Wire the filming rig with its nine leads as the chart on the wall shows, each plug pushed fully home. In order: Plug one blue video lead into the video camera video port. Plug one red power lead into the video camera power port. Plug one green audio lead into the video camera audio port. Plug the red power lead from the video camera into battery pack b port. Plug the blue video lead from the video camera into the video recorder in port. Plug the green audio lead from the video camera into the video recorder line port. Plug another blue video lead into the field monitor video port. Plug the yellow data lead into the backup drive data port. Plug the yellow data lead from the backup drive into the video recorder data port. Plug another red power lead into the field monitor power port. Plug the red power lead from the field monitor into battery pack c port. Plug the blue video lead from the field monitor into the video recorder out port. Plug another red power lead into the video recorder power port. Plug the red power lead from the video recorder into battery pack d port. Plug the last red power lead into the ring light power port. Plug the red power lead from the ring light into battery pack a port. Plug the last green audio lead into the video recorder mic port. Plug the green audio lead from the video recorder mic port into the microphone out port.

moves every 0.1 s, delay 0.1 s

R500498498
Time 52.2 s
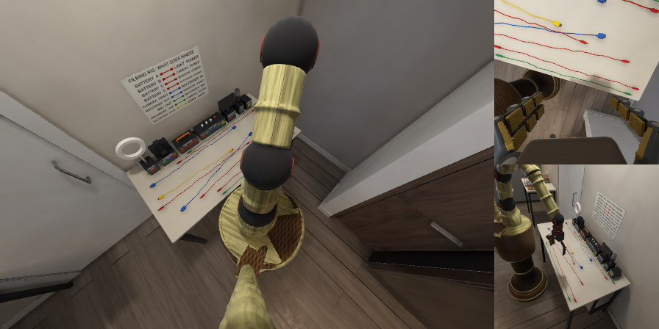C562 R536691405500600500546500589132e521546335 E437562

B500497498
B501491493
R502499500 B501482486
B502472478
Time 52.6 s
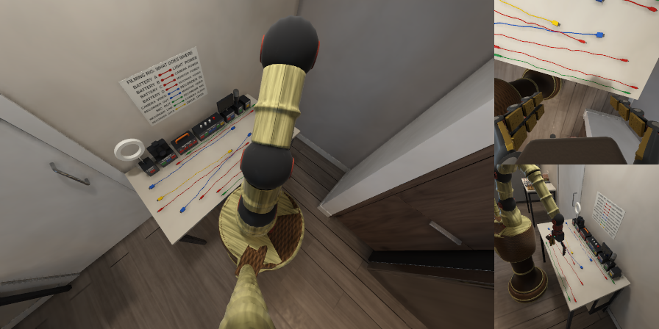C562 R536691406500600500546500589132e521546336 E437562

B502463472
B503457466
B503451462
B503447459
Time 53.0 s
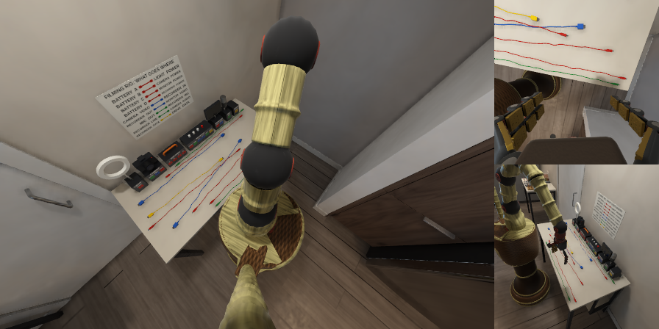C562 R537691406500600500546500589132e520546334 E437562

R500498498 B502445458
B502446458
B503447459
B503451462
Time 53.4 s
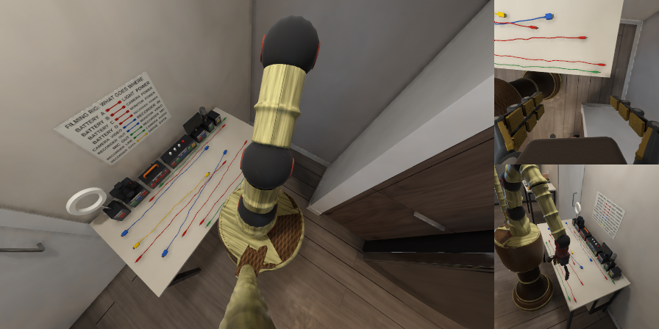C562 R536692405500600499546501589132e519546332 E437562

B502456466
B502462471
B502470477
B501480484
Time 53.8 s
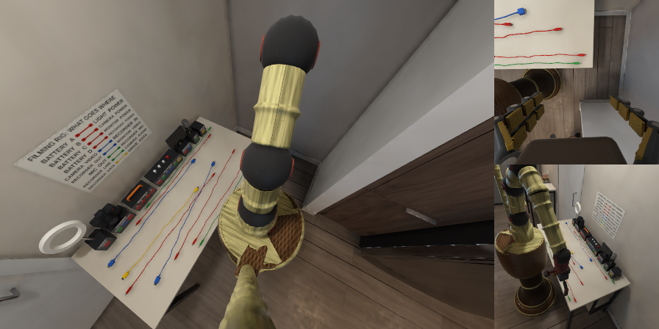C562 R536692404500600499546501589132e519546332 E437562

B501490492
hold
hold
hold
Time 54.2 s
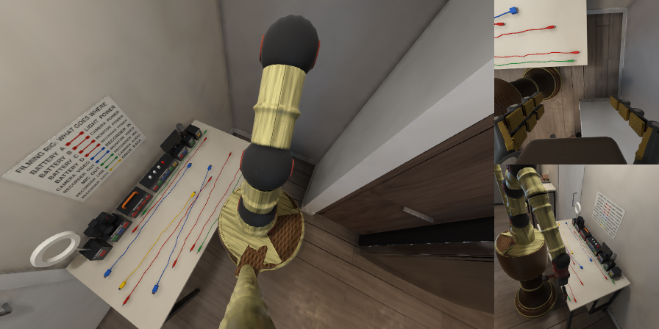C562 R535691404500600500546500589132e520545334 E437562

hold
hold
hold
hold
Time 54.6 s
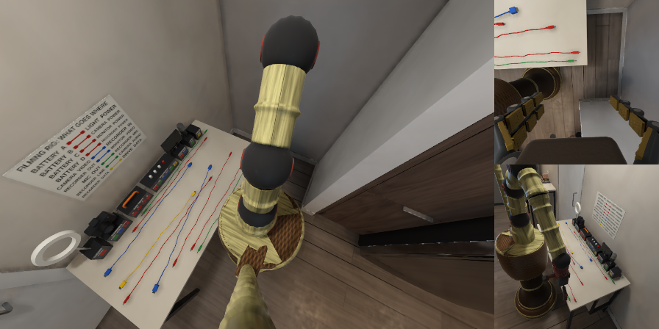C562 R536692405500600499546501589132e521546335 E437562

hold
R500498498 E503500
E519500
E547499
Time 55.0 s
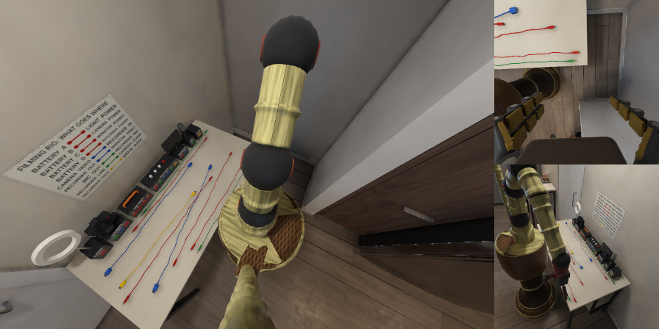C562 R537691405500600500547500588132e522546335 E438562

E582499
E613498
E633498
E640497
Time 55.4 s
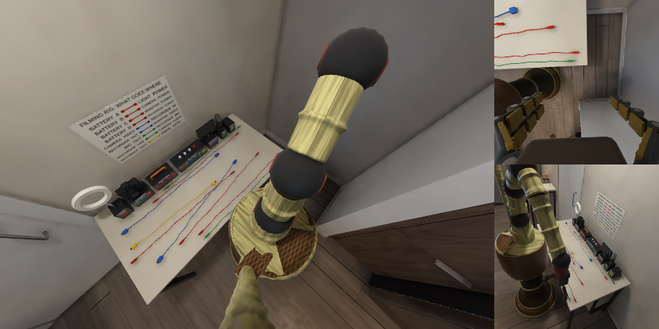C562 R593692383500600500574500568132e555546322 E457562

E631498
E609498
E576499
hold
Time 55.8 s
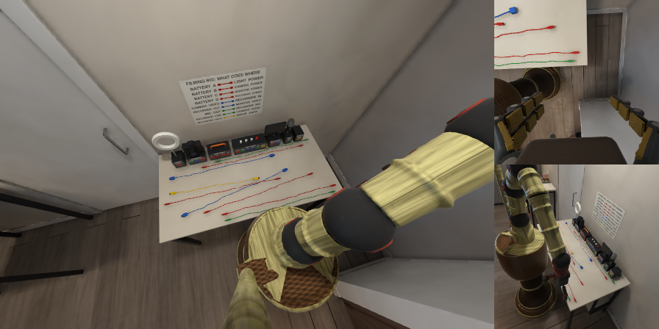C561 R656692314500600500598500520132e592546281 E488561

hold
hold
hold
hold
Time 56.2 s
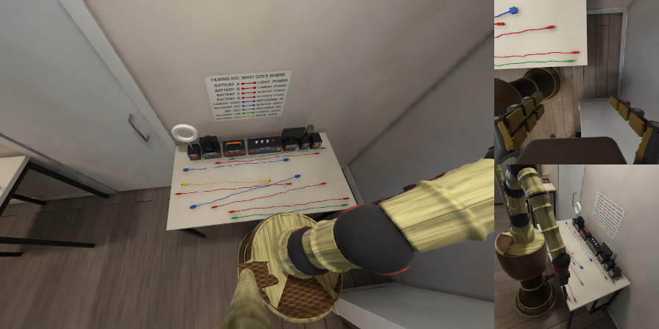C561 R663692298500600500599500511132e597546272 E494561

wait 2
R492500501500499500460
R482502504500497500460
R466504508501494500460
R453506513501492500500
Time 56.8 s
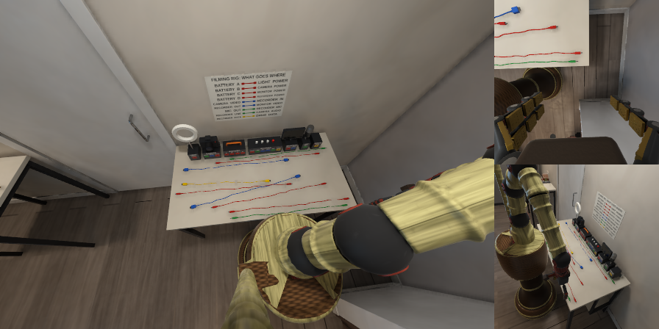C561 R660693299499600500599501512132e595546272 E494561

R443509516501491500500
R439510517501490501460
R437511517501489501460
R437511517501489501460
